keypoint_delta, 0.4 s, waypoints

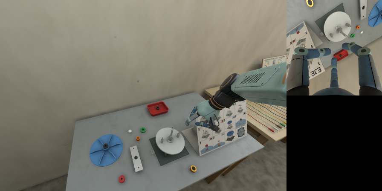R 249 449 365, -28 94 18, -74 -33 59, 38, tips 0 -18 133, 28 16 147, -28 16 147. Base. Camera 721, 0 61 79, 100 0 0

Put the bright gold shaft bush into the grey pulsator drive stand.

R547492419482499500460486466t500500500i500500500m500500500 B499500500
